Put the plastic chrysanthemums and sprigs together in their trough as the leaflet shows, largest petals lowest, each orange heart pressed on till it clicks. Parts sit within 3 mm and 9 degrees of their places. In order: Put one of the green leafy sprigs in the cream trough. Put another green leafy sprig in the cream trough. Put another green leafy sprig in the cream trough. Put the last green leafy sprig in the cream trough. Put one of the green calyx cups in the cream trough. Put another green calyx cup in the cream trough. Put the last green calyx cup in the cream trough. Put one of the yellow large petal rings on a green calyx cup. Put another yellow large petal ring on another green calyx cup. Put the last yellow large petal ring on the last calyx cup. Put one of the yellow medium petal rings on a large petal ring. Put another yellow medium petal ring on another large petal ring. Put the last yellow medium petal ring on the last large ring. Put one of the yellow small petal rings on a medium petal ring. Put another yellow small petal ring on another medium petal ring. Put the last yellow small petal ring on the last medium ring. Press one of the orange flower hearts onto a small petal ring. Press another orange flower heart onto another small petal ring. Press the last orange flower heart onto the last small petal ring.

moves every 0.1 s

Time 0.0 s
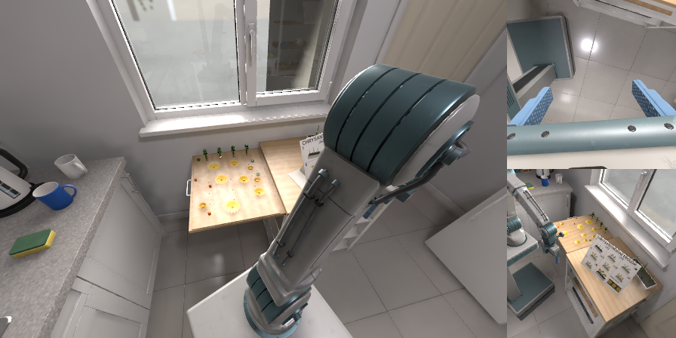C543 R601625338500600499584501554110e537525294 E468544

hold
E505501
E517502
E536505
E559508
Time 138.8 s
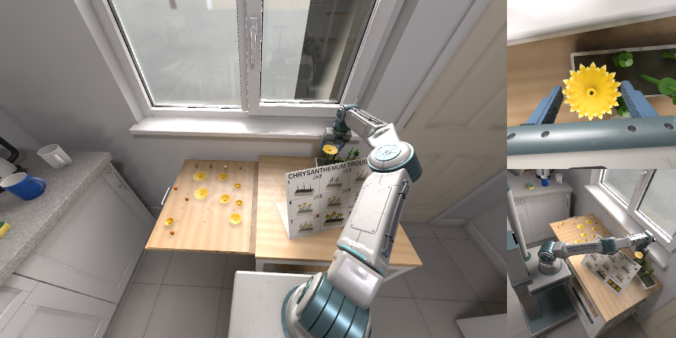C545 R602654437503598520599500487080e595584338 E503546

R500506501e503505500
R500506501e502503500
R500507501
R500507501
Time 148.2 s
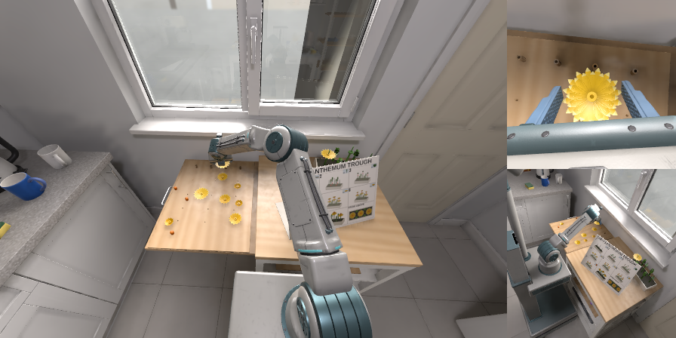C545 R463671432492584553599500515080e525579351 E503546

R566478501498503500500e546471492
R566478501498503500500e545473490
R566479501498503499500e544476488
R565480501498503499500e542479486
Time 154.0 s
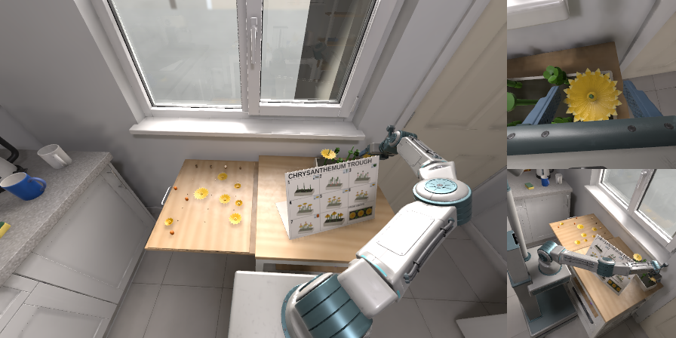C545 R654660432507583556599500487090e619596317 E503546

hold
R500500500
hold
hold
R500490500
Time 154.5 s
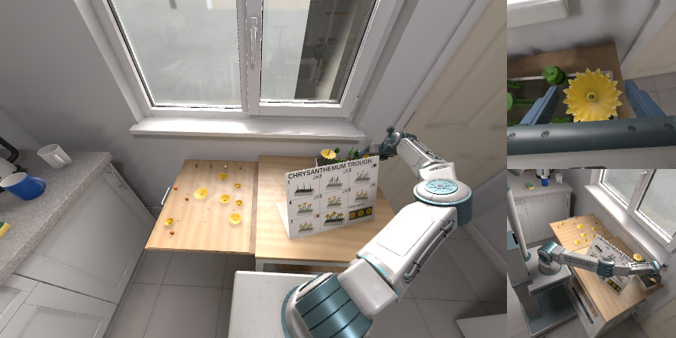C545 R654660432507582556599500487090e620596317 E503546

R500479500
R498466499
R494460498499499500500
R483462493498498500500
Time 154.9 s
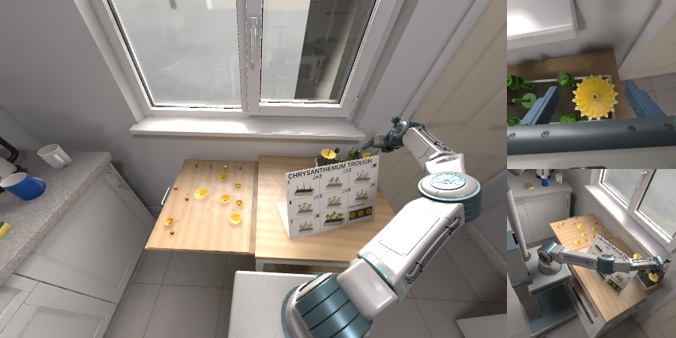C545 R654648431507583556599500487090e618590316 E503546

R469468488498496500508e498468483
R454477483497495500500e498465477
R443485482497494500500e495464478
R436493483497494500500e490465482
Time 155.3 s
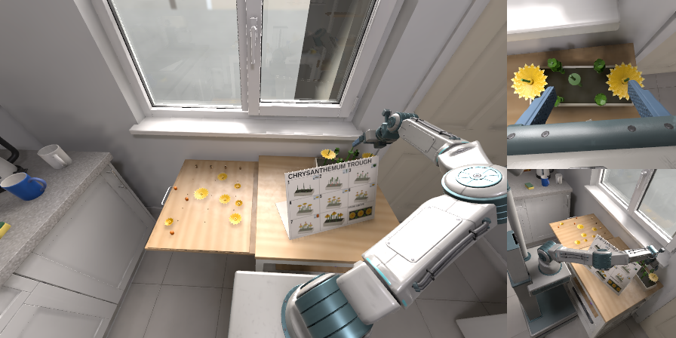C545 R633637425503585553600499495098e616575308 E503546

R435497483497494501500e487469487
R434500484496494501500e485472491
R434501484496493501500e484474495
R434501485497493500500e482476497
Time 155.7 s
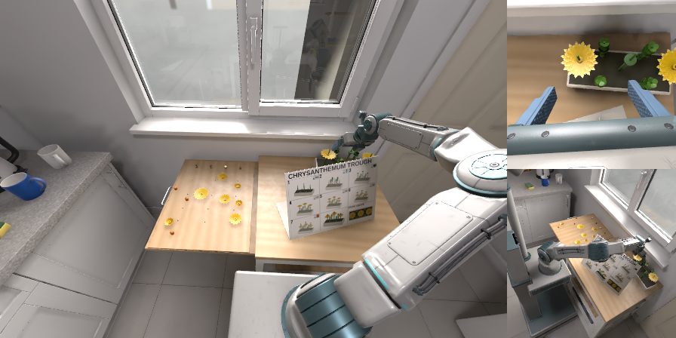C545 R605637418498587549600500504098e610562304 E503546

R435501485497494500500e480478499
R435501485497494500500
R435501485496493500500
R435501485496493500500
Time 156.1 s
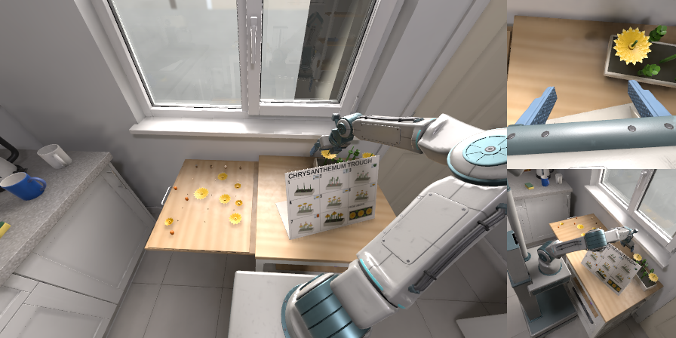C545 R578637412494589545599499513098e601552304 E503546

R435501486497494500500e477485508
R435502486497494500500
R435503487497494500500
R434503488497494500500
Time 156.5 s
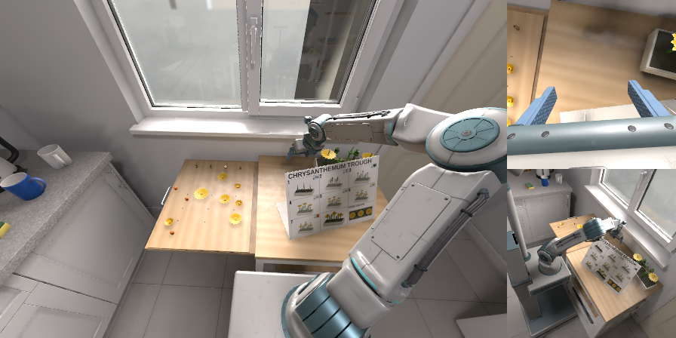C545 R550638406491591541598500522098e590546308 E503546

R434504488496494500500e474495517
R435506489496494500500e476499519
R436508491497493499500e474501522
R436510492498493499500e471502524
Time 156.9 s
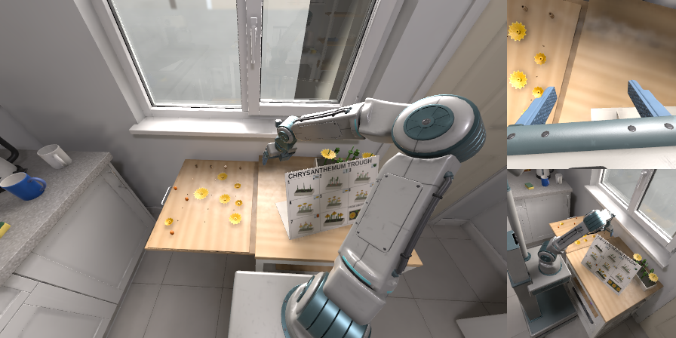C545 R523641401489593536595500531098e578545316 E503546

R435512493498493500500e469506526
R436515495498494500500e468510529
R437518497498494499500e467514531
R438522499499493499500e465518532
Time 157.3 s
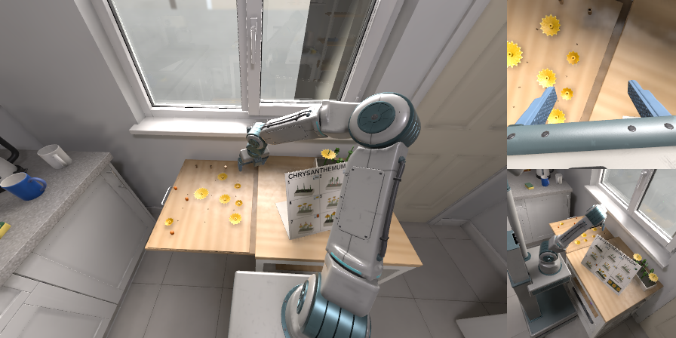C545 R496648399487594532592500539098e565549328 E503546

R438524500499493500500
R439526501499493500500
R440527502499493500500
R440527503499493500500e460531526
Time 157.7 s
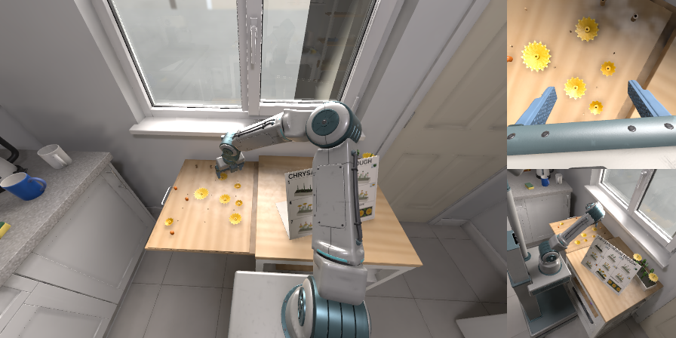C545 R474658399485595529588500547098e548559341 E503546

R440527503499494500500e459534524
R441528502499494499500e457537521
R441529502500493499500
R444531502500493500500
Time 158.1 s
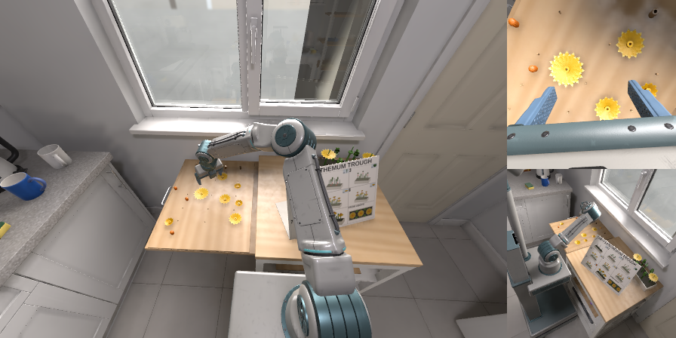C545 R446671400483595525583500556098e529574349 E503546

R449534503500494500500
R461536502500496500500
R475535502500498500500
R488528502500499501500e489524504
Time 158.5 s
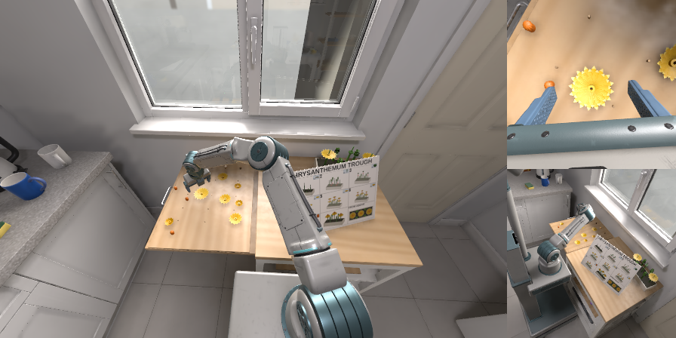C545 R431686400483596523580500560098e514589352 E503546

R497520501e497516504
R501511501
hold
hold
hold
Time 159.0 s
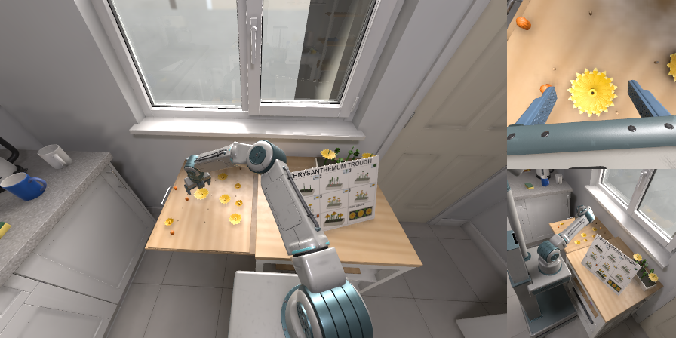C545 R431691401482596523579500561098e513594353 E503546

R502502498
R503505496
R503510497
R502513499
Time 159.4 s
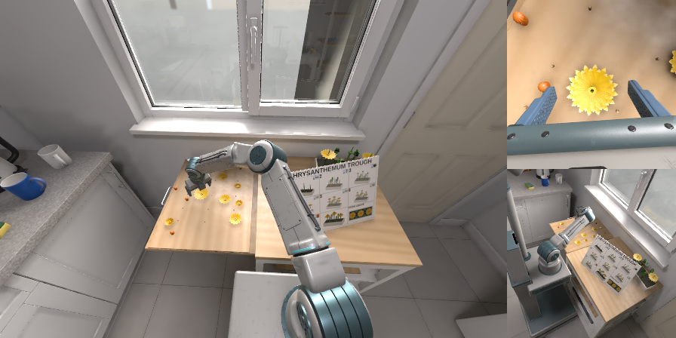C545 R432693400482595524580500561098e513594353 E503546

R501515499
R500514499
R500511499
R500506500
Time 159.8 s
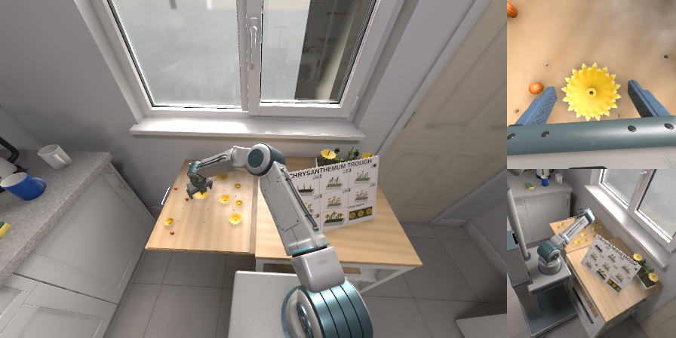C545 R432698399482596523579500561098e512597354 E503546

hold
hold
R500499500500500500460
R500499500500500500460
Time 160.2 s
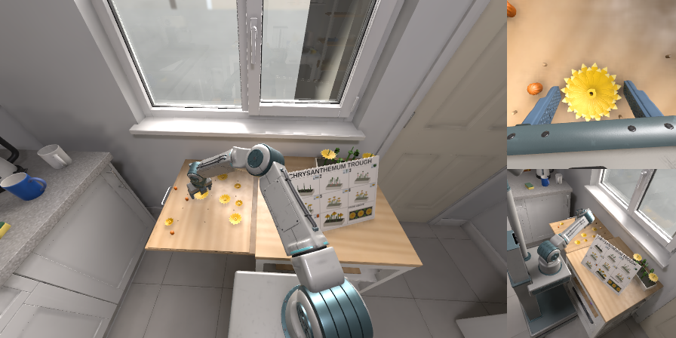C545 R432699399482596523579500561081e512597354 E503546

R500500500500500500460
R500500500500500500490
R500500500500500500490
R500500500500500500490
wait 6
R500500499
hold
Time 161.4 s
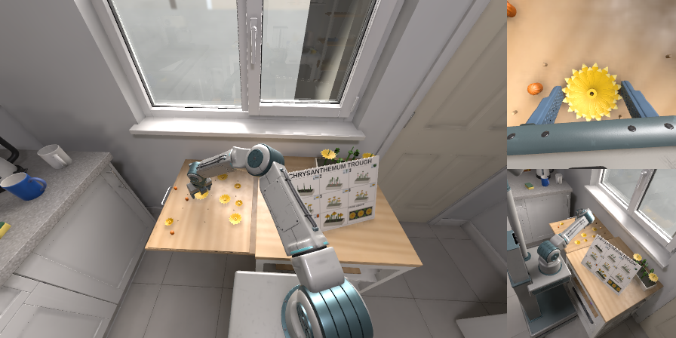C545 R432699399482596523580500561080e512597354 E503546

hold
hold
R500490500
R502480500
R511469502500502500500e515479499
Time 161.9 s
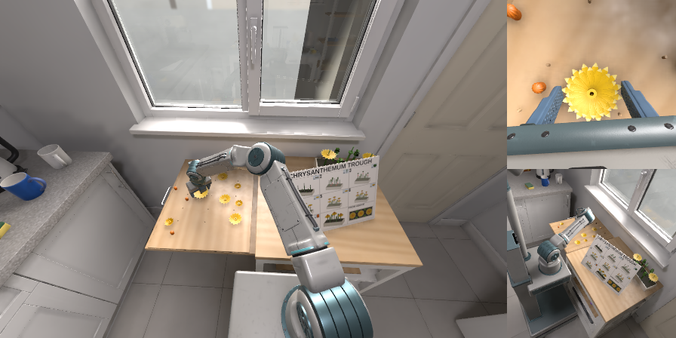C545 R432695399482595524579500561080e513594353 E503546

R524465504500504500500e524473499
R541463508500507500500e534465497
R553466508500510500500e539463495
R561471510499512500500e542465493
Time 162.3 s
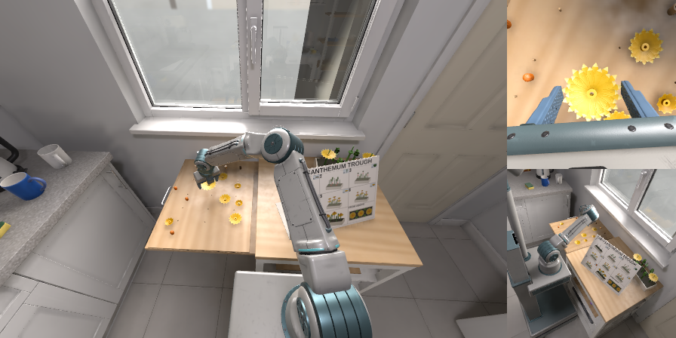C545 R447680402484595526585500553080e526581352 E503546

R563476510499512500500e542469491
R564478511500512499500e541473489
R564478510500512499500e540475487
R564478510499513500500e538477486
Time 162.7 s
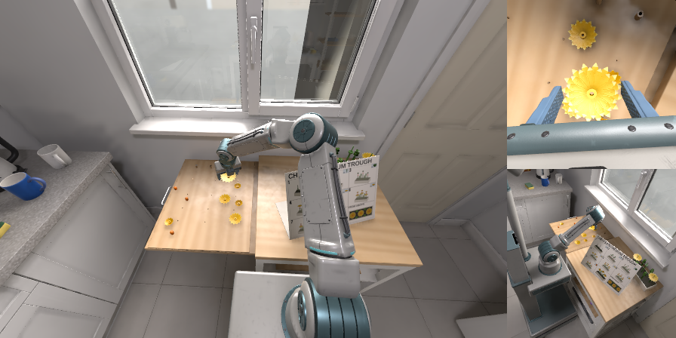C545 R473670406489595528593500537080e543568347 E503546

R564479511499513500500e537479484
R563479511500512500500e535481483
R563479510500512499500e533483482
R564479510500512499500e531485482
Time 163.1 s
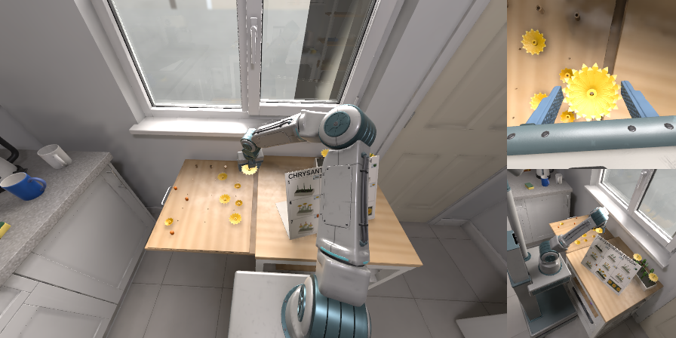C545 R500661411494595529598500520080e558560340 E503546

R564481511499512500500e530488482
R564481511500512500500e529490482
R564481511500513500500e527492483
R564481510500513500500e525493483
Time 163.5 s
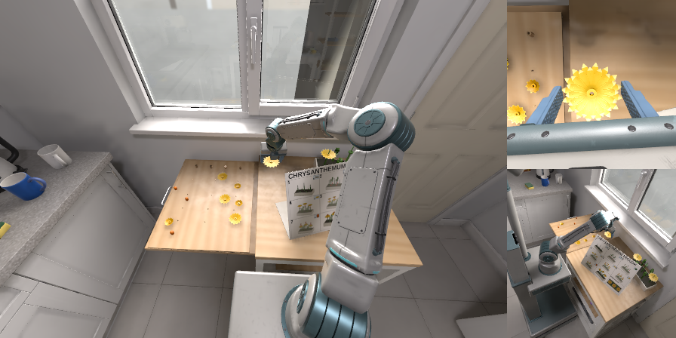C545 R523654415498595530600500505080e570555333 E503546

R564481510500512500500e523496485
R564482511500512499500e522498486
R564482511500512499500e520500489
R565482511500513500500e519502490
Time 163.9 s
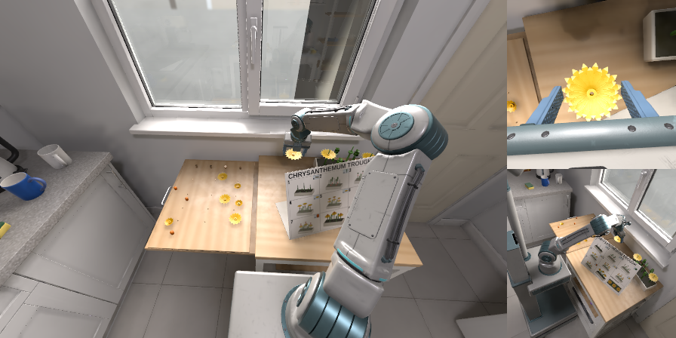C545 R554645421504595529599500484080e580555327 E503546

R565483510500513500500e518504492
R565483510500512500500e517506495
R564484511500512500500e516509498
R564484511500513500500e514512501
